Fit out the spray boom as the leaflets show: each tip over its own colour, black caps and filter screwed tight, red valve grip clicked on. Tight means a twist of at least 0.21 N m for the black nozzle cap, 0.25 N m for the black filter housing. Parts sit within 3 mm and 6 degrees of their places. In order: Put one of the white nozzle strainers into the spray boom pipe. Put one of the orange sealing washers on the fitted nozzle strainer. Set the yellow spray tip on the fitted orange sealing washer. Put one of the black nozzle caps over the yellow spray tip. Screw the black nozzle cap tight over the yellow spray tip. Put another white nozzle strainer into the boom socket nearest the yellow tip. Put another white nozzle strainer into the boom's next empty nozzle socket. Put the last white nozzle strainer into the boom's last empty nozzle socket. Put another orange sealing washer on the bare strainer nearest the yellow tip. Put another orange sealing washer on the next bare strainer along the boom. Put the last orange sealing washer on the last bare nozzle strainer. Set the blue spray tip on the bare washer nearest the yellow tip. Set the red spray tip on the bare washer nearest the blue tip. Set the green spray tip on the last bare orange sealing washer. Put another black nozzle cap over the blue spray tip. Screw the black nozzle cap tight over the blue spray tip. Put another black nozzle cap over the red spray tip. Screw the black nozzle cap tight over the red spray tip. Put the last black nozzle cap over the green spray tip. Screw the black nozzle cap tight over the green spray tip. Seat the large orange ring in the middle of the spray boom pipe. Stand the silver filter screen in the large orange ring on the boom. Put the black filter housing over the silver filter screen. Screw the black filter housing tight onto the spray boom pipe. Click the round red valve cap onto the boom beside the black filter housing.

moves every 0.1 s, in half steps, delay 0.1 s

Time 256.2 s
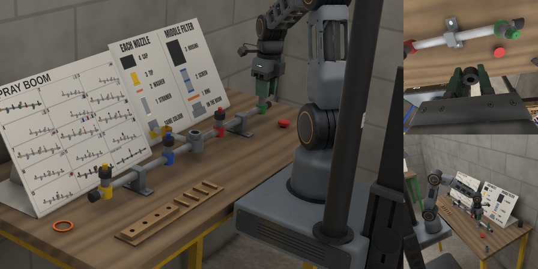C524 R561670709500600500559500581029e581580636

R504484602
R501504578
R500520550
R501516523
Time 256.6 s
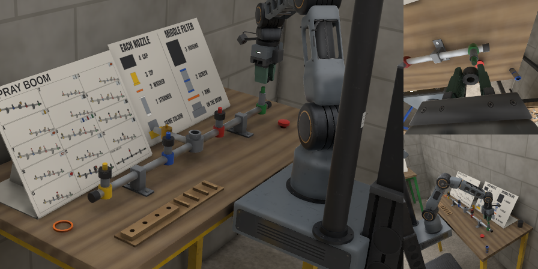C524 R561669728500600499559501581029e579587651

R501506507
hold
hold
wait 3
R499508498
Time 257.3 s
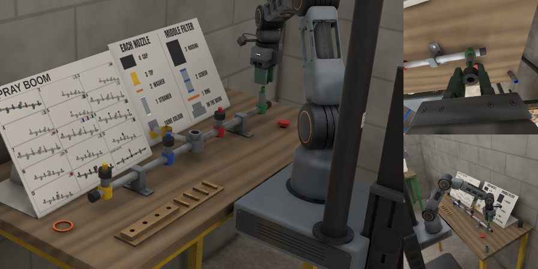C524 R561670730500600500559500581029e579588654

R496518498
R497524500
R500526500
R502526499
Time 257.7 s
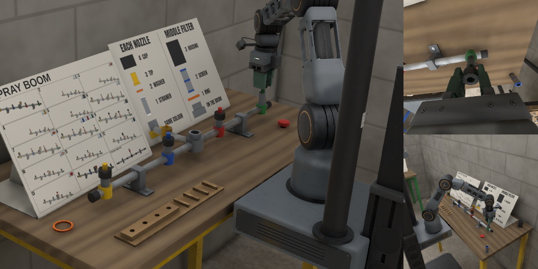C524 R561674730500600500559500581029e578589655

R502526499
R500516500
hold
hold
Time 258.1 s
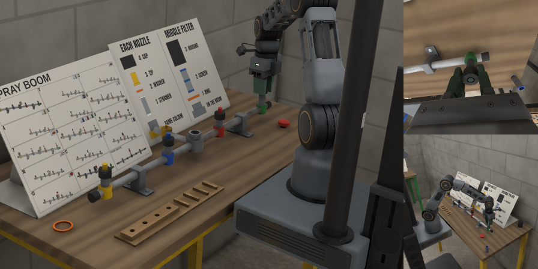C524 R561678730500600500559500581029e578590657

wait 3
R498502501
R498508501
R498510501
R498510501500508500500
